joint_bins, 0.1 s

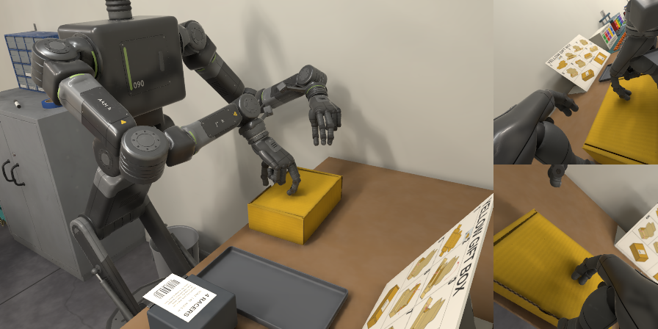R joints 60 6 -83 95 27 -91 81, 427 82 890, -7 0 -100, 100 4 -7, 61, tips 15 9 125, 24 85 125, 6 85 125, -10 40 66, -22 39 59. L joints 14 36 2 105 75 -69 -35, 470 249 968, 23 -31 -92, -64 66 -38, 80, tips 15 1 124, 23 -94 125, 6 -94 125, -10 -40 67, -21 -39 60. Torso joints 357. Base. Camera 928 -730 1390, -54 73 -41, 82 58 -5

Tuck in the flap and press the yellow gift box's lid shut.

128 128 128 128 128 128 128 167 128 128 128 128 128 128 128 128 128 128 128 128 128 128 128 135 129 121 131 113 121 147 212 128 128 128 128 128 128 128 128 128 128 128 128 128 128 128 128 128 128 128
